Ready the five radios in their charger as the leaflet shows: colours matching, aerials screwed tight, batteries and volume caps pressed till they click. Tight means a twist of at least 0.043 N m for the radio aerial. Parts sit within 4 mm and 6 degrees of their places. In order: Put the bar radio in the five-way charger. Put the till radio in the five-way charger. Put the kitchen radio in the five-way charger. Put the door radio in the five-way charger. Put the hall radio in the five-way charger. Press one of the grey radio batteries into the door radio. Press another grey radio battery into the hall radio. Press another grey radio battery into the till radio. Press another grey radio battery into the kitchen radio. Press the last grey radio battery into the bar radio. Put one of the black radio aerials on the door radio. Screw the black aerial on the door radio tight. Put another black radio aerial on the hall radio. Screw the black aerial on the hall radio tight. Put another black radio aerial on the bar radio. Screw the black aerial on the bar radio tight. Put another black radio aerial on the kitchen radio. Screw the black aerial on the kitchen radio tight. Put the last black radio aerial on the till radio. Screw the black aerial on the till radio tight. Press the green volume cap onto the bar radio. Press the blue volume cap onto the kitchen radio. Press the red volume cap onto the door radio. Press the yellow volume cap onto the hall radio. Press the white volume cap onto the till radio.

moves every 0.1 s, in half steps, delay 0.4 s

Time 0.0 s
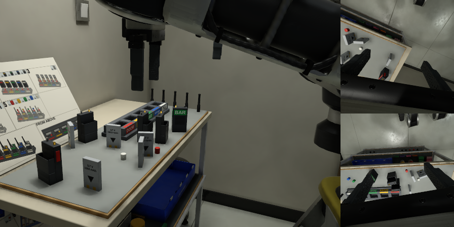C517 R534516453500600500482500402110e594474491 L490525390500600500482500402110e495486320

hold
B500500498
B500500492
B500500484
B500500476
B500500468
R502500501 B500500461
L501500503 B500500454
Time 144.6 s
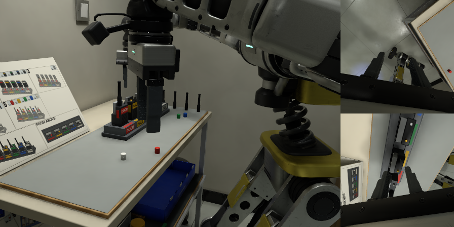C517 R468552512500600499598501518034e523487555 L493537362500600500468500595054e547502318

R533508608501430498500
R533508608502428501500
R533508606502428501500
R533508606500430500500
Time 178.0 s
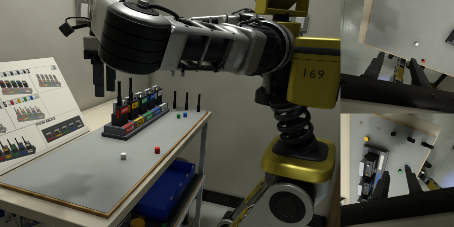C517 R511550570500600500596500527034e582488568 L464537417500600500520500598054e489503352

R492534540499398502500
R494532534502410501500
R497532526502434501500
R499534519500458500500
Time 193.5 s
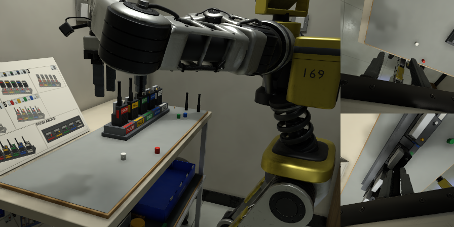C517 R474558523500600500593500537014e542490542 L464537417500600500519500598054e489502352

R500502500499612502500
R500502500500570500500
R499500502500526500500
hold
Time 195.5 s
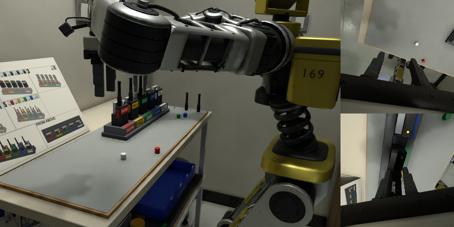C517 R474558524500600500595500530023e542490542 L464537417500600500519500598054e489502352

R500500500500380500500
R500500500500380500500
R500500500500380500500
R500500500500380500500
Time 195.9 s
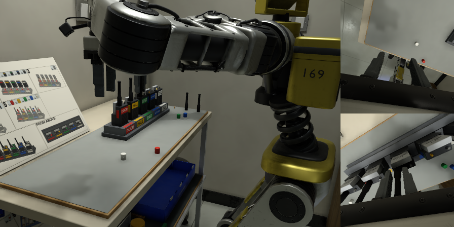C517 R473558523500600500547500589023e542492543 L464537417500600500519500598054e489502352

R501500498500380500500
R501500498500380500500
R500500500500380500500
R500500500500380500500
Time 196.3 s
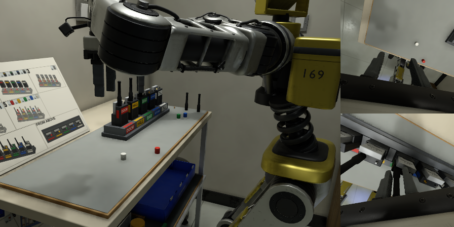C517 R473558523500600500450500587023e542495544 L464537417500600500519500598054e489503352

R500500500500380500500e500500500
R500500500500380500500
R500498500500380500500
R502500501500380500500
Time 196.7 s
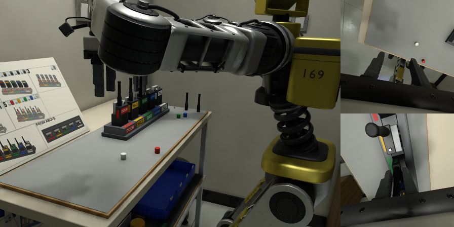C517 R473558523500600500404500527023e542497545 L464537417500600500519500598054e489503352

R502500501500380500500
R500500500500380500500
R500500500500380500500
R500500500502388501487
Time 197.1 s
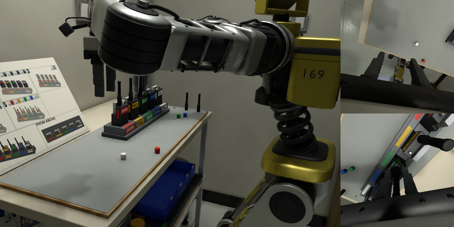C517 R474558523500600500419500442023e542497545 L464537417500600500520500598054e489503352

R500500500502430501500
R500500500500474500500
hold
R500500500500508500495
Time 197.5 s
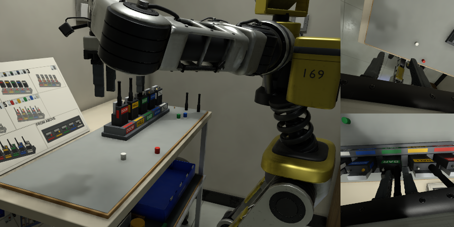C517 R474558523500600500503500400014e542500546 L464537417500600500519500598054e489503352

R500500500500550500500
R500500500500594500500
R500500500500616500500e499488497
R500500500500620500500
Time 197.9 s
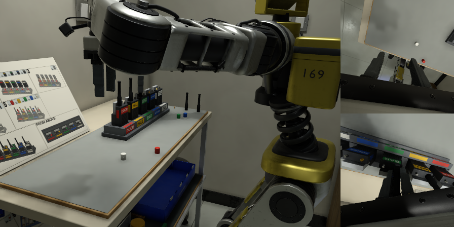C517 R474558523500600500514500401014e542500546 L464537417500600500519500598054e489503352

R500500500500620500500
R498500499500620500500
R498500499500620500500
R498500499499620502500
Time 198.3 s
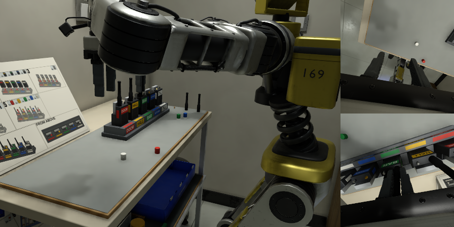C517 R474558523500600500448500414014e542499546 L464537417500600500519500598054e489502352

R498500499499620502500e503488499
R498500499499620502500
R498500499499620502500
R497500501499620502500
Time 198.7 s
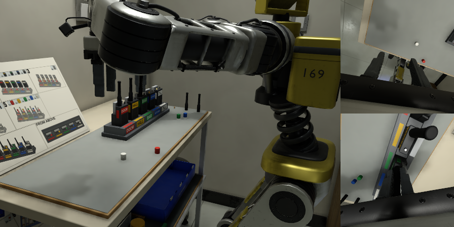C517 R474558523501600500401501486014e542497545 L464537417500600500520500598054e489502352

R499500502499620502500
R499500502500620500500
R500500500500620500500
R500502500500620500500e501484496
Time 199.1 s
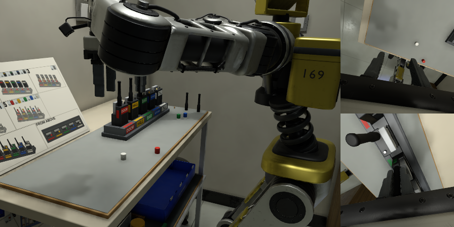C517 R474558523500600500427500568014e542495544 L464537417500600500519500598054e489503352

R500502500500620500500
R499502502500620500500
R500502500500620500500
R500502500500622500500
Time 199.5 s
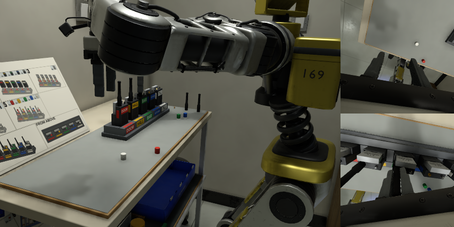C517 R474558523500600500507500600014e542494544 L464537417500600500519500598054e488503352

R500502500500620500500
R499502502500620500500
R499502502500620500500e499484491
R499502502499620502500
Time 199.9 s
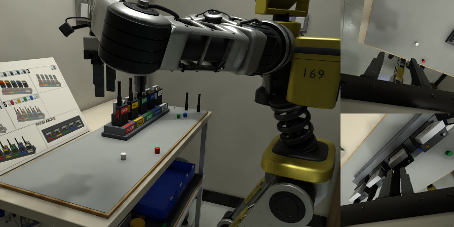C517 R474558523500600500582500557014e542491543 L464537417500600500520500598054e489502352

R500502500499620502500
R500502500500612500500
R498502499500572500500
hold
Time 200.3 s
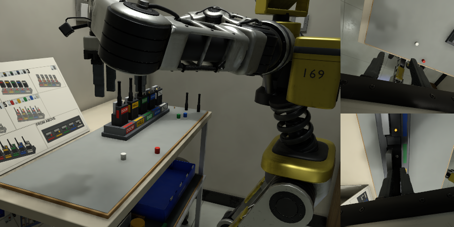C517 R474558523500600500596500472014e542488542 L464537417500600500519500598054e489503352

R499500502
hold
R499500502500500500510
R500500500500500500509
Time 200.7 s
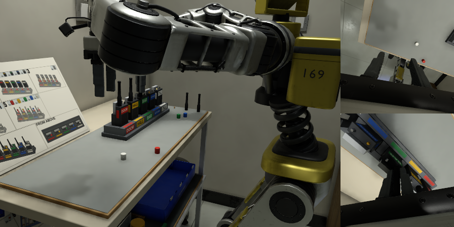C517 R474558523500600500559500419014e541485540 L464537417500600500519500598054e489503352

hold
R500500500
R500500500500492500500
R500500500500452500500
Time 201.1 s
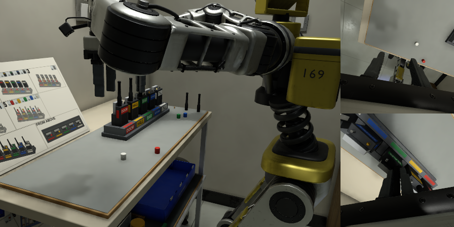C517 R474558523500600500559500419024e542486540 L464537417500600500519500598054e489503352

R500500500500408500500
R499500502500386500500
R499500502500382500500
R498500499500380500500
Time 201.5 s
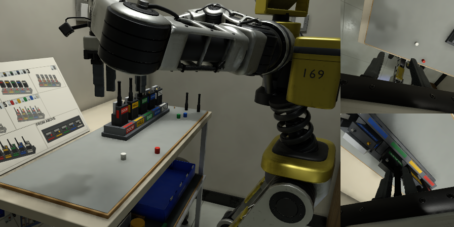C517 R474558523500600500564500423023e542486540 L464537417500600500520500598054e489503352

R501500498500380500500
R500500500500382500500e504508506
R500500500500382500500
R498500499500382500500
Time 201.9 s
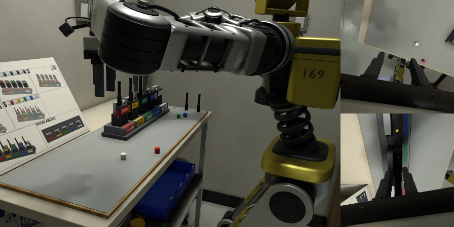C517 R474558524500600500600500496023e542489542 L464537417500600500520500598054e489503352

R500500500500382500500
R500500500499382502500
R500502500500382500500
R500500500500382500500
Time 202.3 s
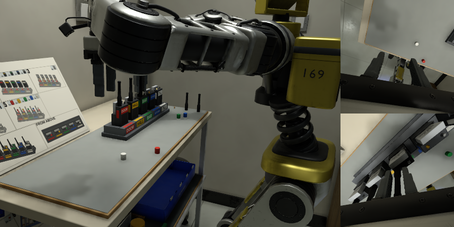C517 R474558523500600500567500575023e542491543 L464537417500600500519500598054e489503352

R499500497500380500500e500504500
R501500498500380500500
R500500500500382500500
R500500500500382500500
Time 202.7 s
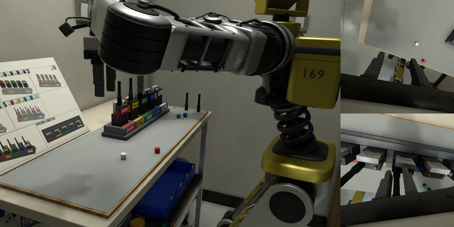C517 R474558524500600500485500599023e542494544 L464537417500600500519500598054e489503352

R500500500500390500487
R500500500500430500500
R500500500500474500500
hold
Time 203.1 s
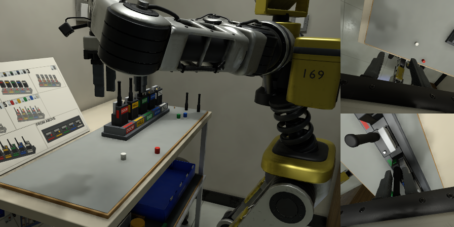C517 R474558523500600500414500551023e542496544 L464537417500600500519500598054e489503352

R500500500500508500495
R500500500500550500500
R500500500500594500500
R500500500500614500500e500484496
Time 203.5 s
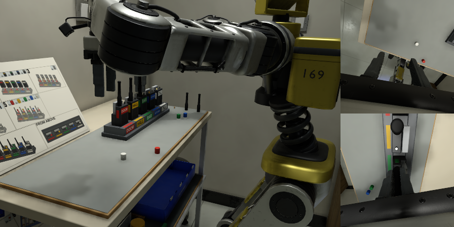C517 R473558523500600500401500511014e542497545 L464537417500600500519500598054e489503352

R499500502500618500500
R499500502500618500500
R500500500500618500500
R500502500500618500500
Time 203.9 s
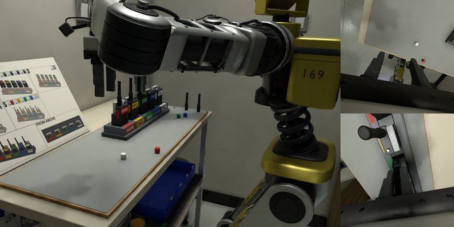C517 R474558523500600500416500555014e542496545 L464537417500600500520500598054e488503352

R500500500500618500500
R500500500500620500500
R500500500499620502500
R500500500499618502500
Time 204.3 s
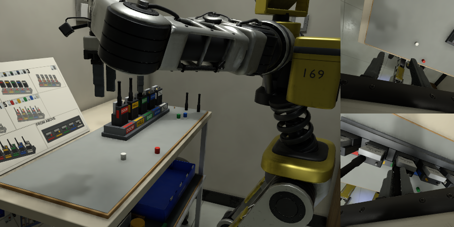C517 R474558523500600500489500599014e542494544 L464537417500600500520500598054e489503352

R499500502500618500500e500484494
R500500500500620500500
R500500500500620500500
R500500500500620500500
